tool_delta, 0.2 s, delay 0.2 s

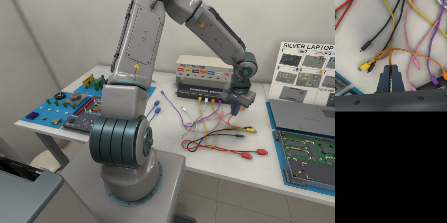R 271 464 539, 11 99 10, -67 0 74, 3. Base. Camera 550, -2 64 77, 100 3 0

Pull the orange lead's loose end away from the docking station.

R584485529503501519497 B500500500
